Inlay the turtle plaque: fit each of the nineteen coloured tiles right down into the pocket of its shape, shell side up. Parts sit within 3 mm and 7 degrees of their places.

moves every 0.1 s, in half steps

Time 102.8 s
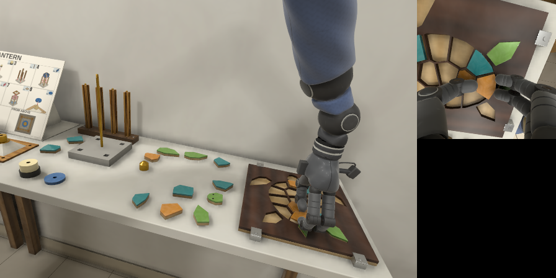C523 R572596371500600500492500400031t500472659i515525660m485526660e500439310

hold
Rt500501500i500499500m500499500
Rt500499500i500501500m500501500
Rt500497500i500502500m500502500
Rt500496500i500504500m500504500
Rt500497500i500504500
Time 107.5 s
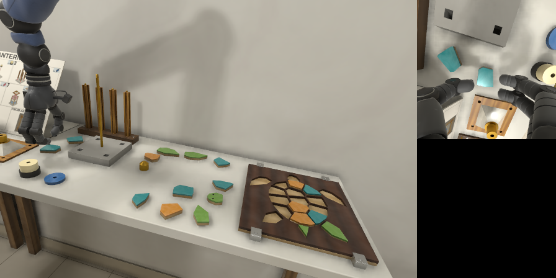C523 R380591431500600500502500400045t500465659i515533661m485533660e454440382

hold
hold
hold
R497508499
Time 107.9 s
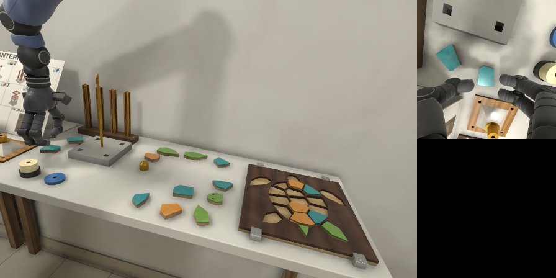C523 R379592431499600500502500400045t500465659i515533661m485533660e454441383

R497518499
R497522499500502500500
R499522498
R498516496
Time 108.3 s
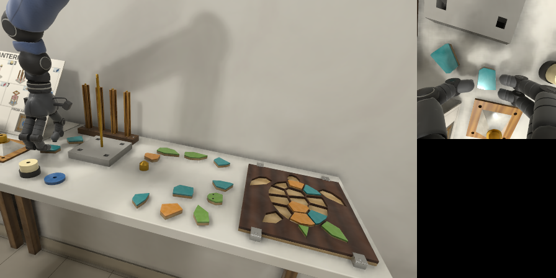C523 R379596432499600500501500400045t500465659i515533661m485533660e453444385

R498510496
hold
hold
hold
Rt500506500i500494499m500492500
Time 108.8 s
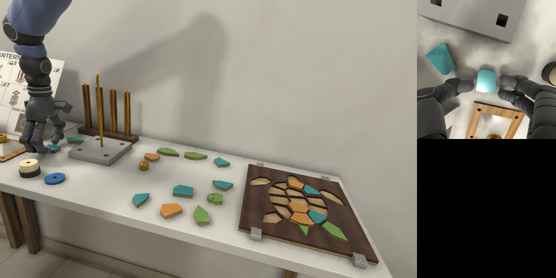C523 R379598431499600500501500400045t500465659i515533661m485533660e453445386

Rt500510500m500490500
Rt500506500m500495500
Rt500503500i500495500m500495500
Rt500498499i500500501m500499499
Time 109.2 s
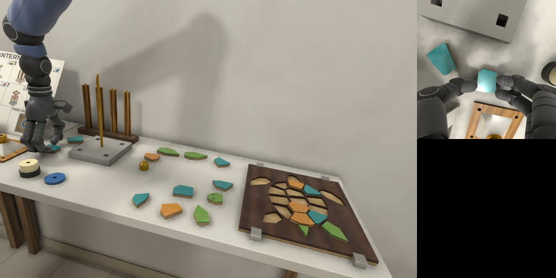C523 R379598431499600500501500400033t500471659i515526660m485527661e453445386

Rt500500499i500499500m500497499
Rt500502498
Rt500502499i500499499
Rt500503499i500498499m500496499
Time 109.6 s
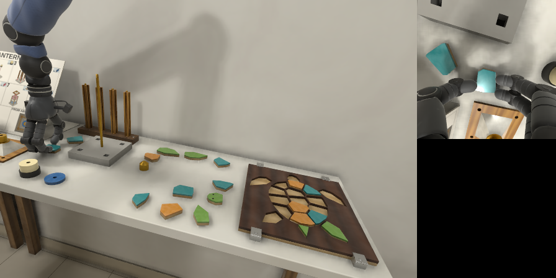C523 R379598431499600500501500400033t500471658i515525659m485527660e453445386

hold
Rt500503499
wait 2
R499484498
R501466497
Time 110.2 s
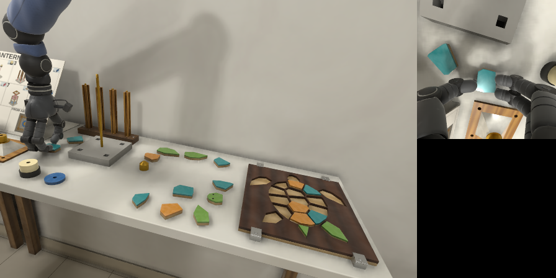C523 R379597431499600500501500400032t500471659i515525659m485527660e453444385

R506442495
R519428489
R550430471e561476437
R581444452e587490418
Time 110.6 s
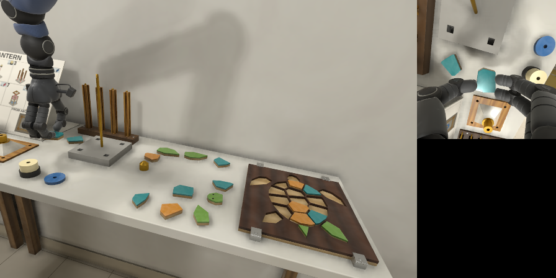C523 R387583427499600500501500400032t500471659i515525659m485527660e460437375

R598466437e597506408
R605486429e598518405
R607496428e599532403
R608498429e598542399
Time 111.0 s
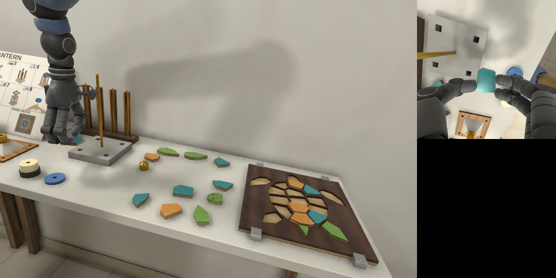C523 R410580413498600501501501400032t500471659i515525659m485527660e481440354

R609500436e593550394
R610500442e586558393
R603498452498510496500e576566401
R597498462498522496500
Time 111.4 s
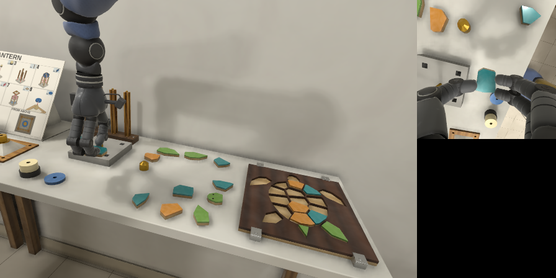C523 R433580402498600501496501400032t500471659i515525659m485527660e501453330

R589498472498530496500
R580498481498534496500
R573498485498536496500
R569498486498538496500
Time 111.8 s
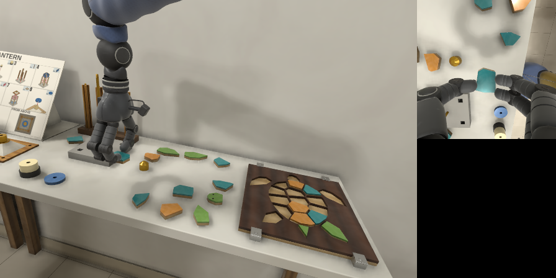C523 R450580398498600500471500404032t500471659i515525659m485527660e511468313

R560498491500534496500e525574461
R547498492500528496500e520560468
R542498495499526498500e510532475
R542496495499526498500e503502479
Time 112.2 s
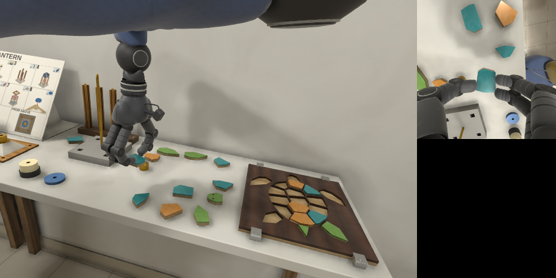C523 R460581397498600500452499412032t500471659i515525659m485527660e515480305

R541496493499526498500e498476479
R553496494499536498500e494446474
R580498494501554497500e483406466
R604496494501568497500e476392465
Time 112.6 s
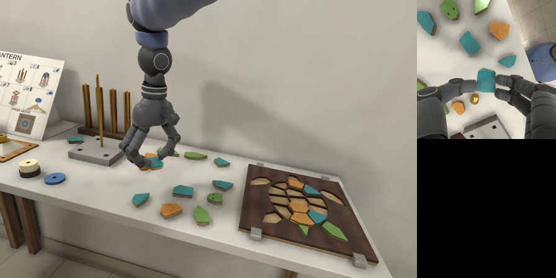C523 R472581396499600500431499428032t500471659i515525659m485527660e514468300

R611494495502574499500e473404473
R610494497502576499500e483444479
R607496497502576499500
R606498497502578499500
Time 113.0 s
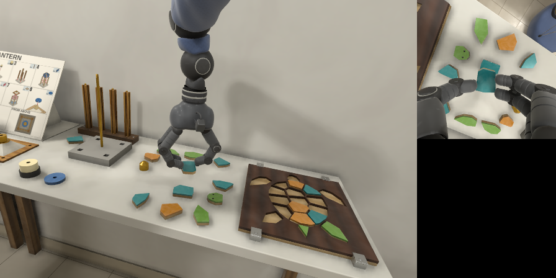C523 R499580395499600500401499483032t500471659i515525659m485527660e510455294

R603496496499578498500
R602496495499576498500
R601496493501576497500
R600496491501576497500
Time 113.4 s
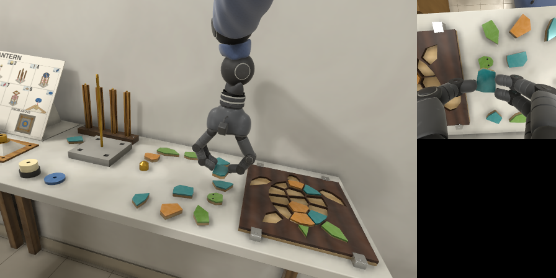C523 R519581395499600500406499533032t500471659i515525659m485527660e511458291

R601496488501576497500
R603496488499578498500
R604496485499576498500
R603498483499574498500e505522515
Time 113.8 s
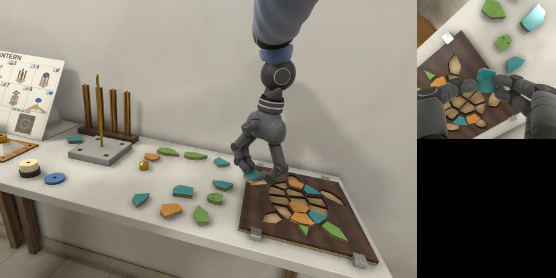C523 R544581392498600500445499583032t500471659i515525659m485527660e513463290

R607496481501574497500e501508524
R608494480500574496500e502518523
R609494478500570496500i500499500m500495498
R607500477501566497500
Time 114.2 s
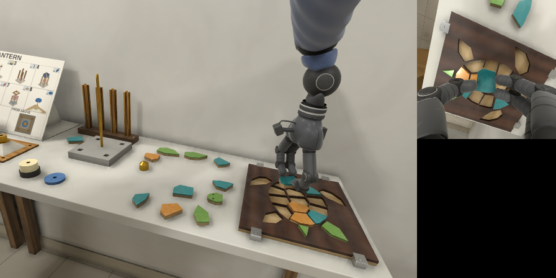C523 R568580388499600501495499600032t500471659i515524659m485527660e514466294

R602508477501562497500
R591516478499554498500e508562543
R571534481499546498500e505556547
R545546487499536498500e503552538
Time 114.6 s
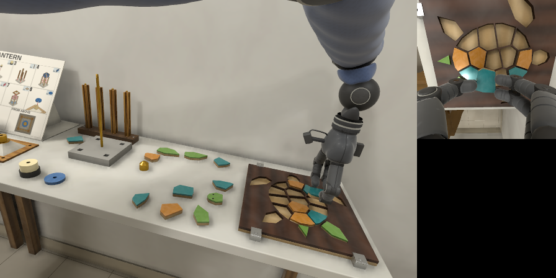C523 R587586384498600501534500594032t500471659i515524659m485527660e515476301

R520544490501522497500e503536525
R504532494501510497500e501518520
R496512495
hold
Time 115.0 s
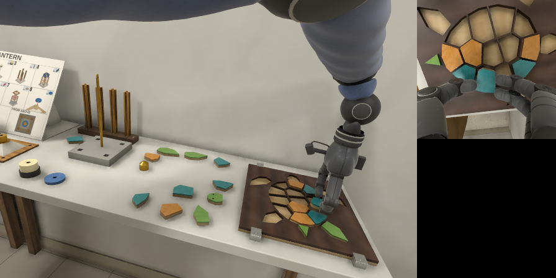C523 R589593383499600501541500591032t500471659i515524659m485527660e515478303

hold
hold
R494498496
R492502497e497500512
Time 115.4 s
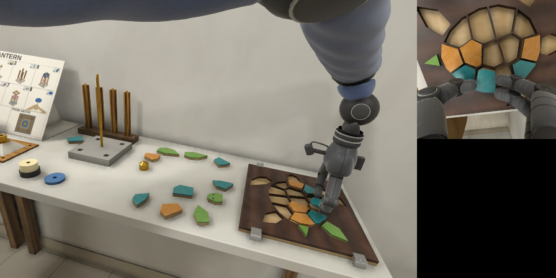C523 R589593383499600501541499591032t500471659i515524659m485527660e515479303

R493504495e497498517
R495504494e497502512
R496506495
R496504495
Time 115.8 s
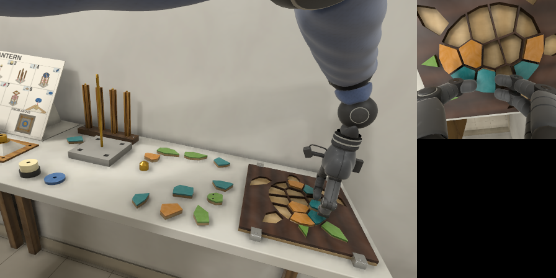C523 R588595383499600501541499591032t500471659i515524659m485527660e515476304

hold
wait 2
Rt500503499m500497499
Rt500501500m500499500
Rt500499500i500501500m500501500
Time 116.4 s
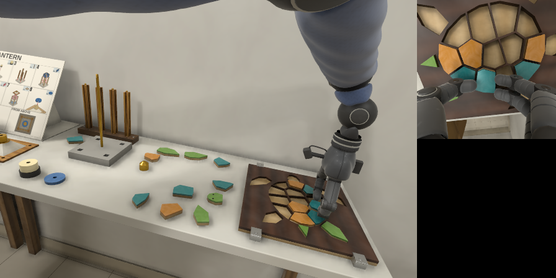C523 R588595383499600501541499591032t500470659i515524659m485526660e515477304

Rt500498500i500503500m500503500
Rt500496500i500504500m500504500
Rt500498500i500505500
hold
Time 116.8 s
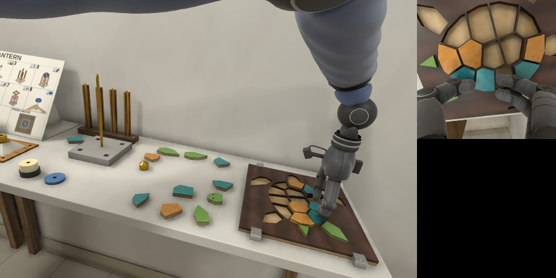C523 R588595383499600501541499591039t500467659i515528659m485529660e515477304

hold
R494496496t500501500
hold
R496496495
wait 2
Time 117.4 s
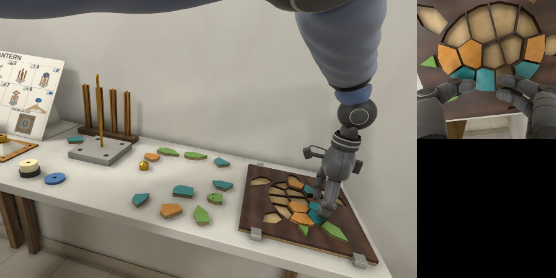C523 R588595383499600501541499591039t500468659i515530660m485530660e515477304

R494484496t500497500i500503501m500503500
R490470498
R475458508
R452456519
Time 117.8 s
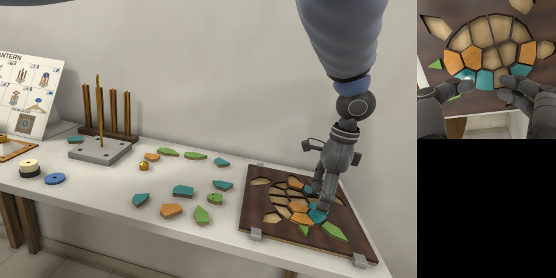C523 R585590385500600501541499591044t500466659i515532660m485533660e515474303

R427468533500498500500i500501500e495480503
R408482545e490470516
R395490554500498500500e491476522
R389494556
